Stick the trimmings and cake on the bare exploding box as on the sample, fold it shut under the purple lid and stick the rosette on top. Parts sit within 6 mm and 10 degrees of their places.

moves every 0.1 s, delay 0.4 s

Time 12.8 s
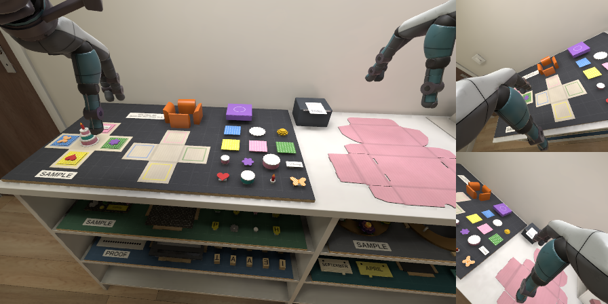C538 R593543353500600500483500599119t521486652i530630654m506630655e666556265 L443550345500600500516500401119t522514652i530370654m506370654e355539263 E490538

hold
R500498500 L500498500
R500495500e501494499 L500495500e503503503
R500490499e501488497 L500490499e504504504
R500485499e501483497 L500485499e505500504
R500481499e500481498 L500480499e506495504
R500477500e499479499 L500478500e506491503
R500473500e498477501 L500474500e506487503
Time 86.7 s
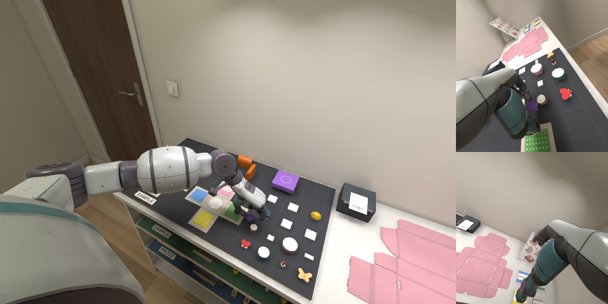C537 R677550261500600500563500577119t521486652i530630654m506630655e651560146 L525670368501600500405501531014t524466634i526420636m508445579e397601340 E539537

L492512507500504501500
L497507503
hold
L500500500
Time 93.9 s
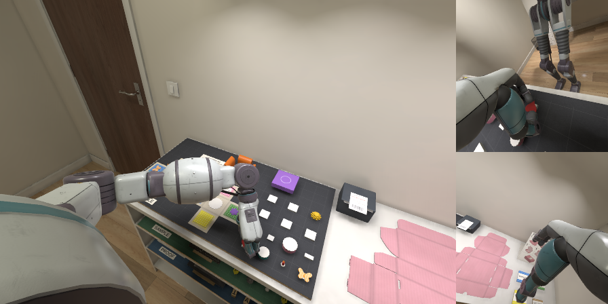C537 R677551261500600500563500577119t521486652i530630654m506630655e651560146 L521678344500600500474500597012t524468633i526424636m508446592e412610343 E539537

L497496502501493500500m500500496
L494497504500486499500m500500496e481489497
L491497506499480499500
L487497508500474500500m500500496
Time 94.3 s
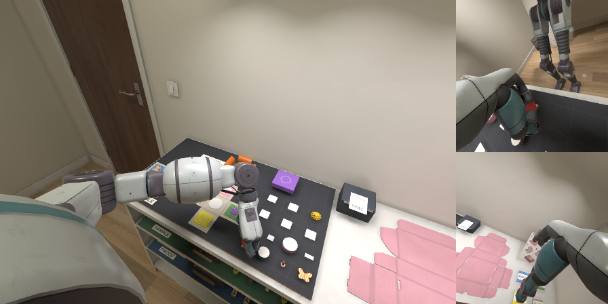C537 R677551261500600500563500577119t521486652i530630654m506630655e651560146 L521678344500600500473500596011t525466634i527424636m508446588e412610343 E539537

L485498508500469500500
L485497509500467499500m500499497
L485498510500467499500
L485499510500467499500
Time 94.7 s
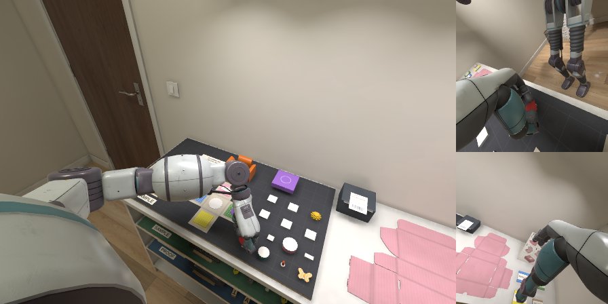C537 R677551261500600500563500577119t521486652i530630654m506630655e651560146 L519676346500600500452500588011t525466634i527424636m508446583e405606342 E539537

L485499509500466499500m500499499
L485499509500466499500
L485499509501467499500
L485500509501468499500
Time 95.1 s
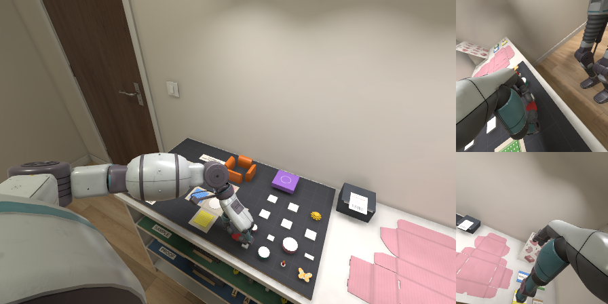C537 R677551262500600500563500577119t521486652i530630654m506630655e651560146 L513675350500600500417500556011t525466634i527424636m508445580e390598337 E539537

L486500508500470499500
L487500508500471499500
L487500508501471500500
L487500508501470500500
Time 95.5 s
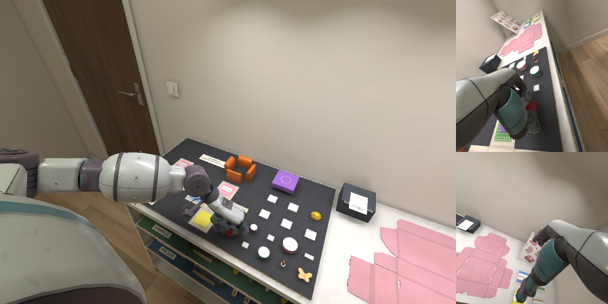C537 R677551262500600500563500577119t521486652i530630654m506630655e651560146 L506675354500600500401500511012t525466634i527424636m508444579e378585333 E539537

L487500508501469499500
L486500509501468499500
L485500510501467500500
L485500510501467501500
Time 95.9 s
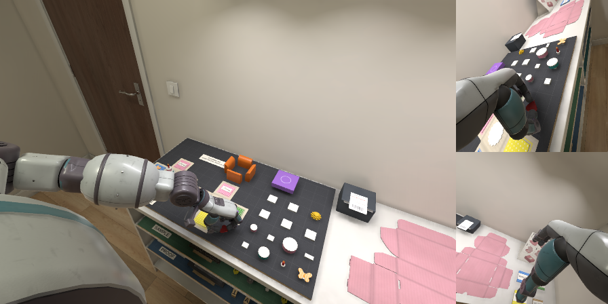C537 R677551262500600500563500577119t521486652i530630654m506630655e651560146 L501675357500600500405500469011t525466634i527424636m508444579e372577331 E539537

L485501510501467501500
L485501511501466501500
L485502510501466501500
L484502510501466501500e507541483
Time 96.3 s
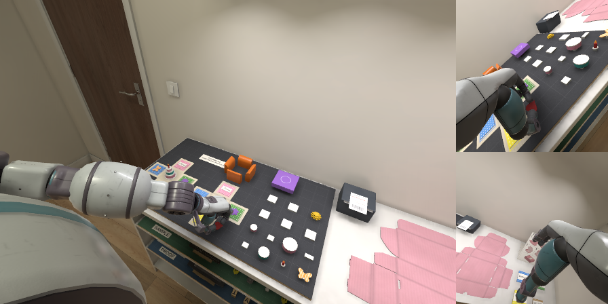C537 R677551262500600500563500577119t521486652i530630654m506630655e651560146 L495675361501600500429501430011t525466634i527424636m508444579e368578326 E539537

L484502510500466501500
L485502509500467501500
L487503508500471501500
L490503506501477502500
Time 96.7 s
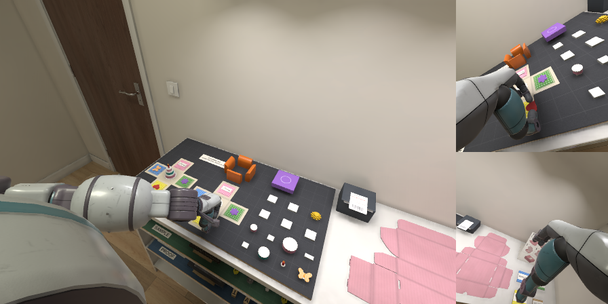C537 R677551261500600500563500577119t521486652i530630654m506630655e651560146 L489675365502600500469500405011t525466634i527424636m508444579e368591319 E539537

L492504504501483502500
L495504502500489501500
hold
hold
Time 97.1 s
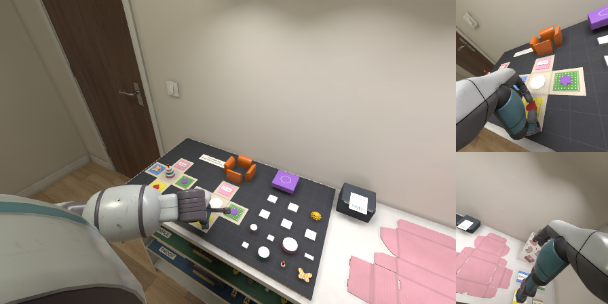C537 R677550261500600500563500577119t521486652i530630654m506630655e651560146 L483676369502600500516500401011t525466634i527424636m508444579e374610311 E539537

L500500500500500501500
hold
hold
L498503501500501501500
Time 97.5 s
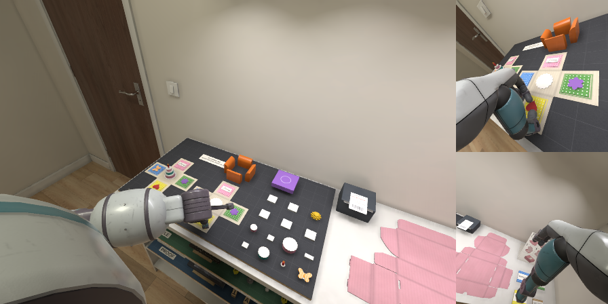C537 R677550261500600500563500577119t521486652i530630654m506630655e651560146 L481677370501600500526500403011t525466634i527424636m508444579e376614310 E539537

L495506502500502501500e496493502
L496507502
L498505501
L500504500
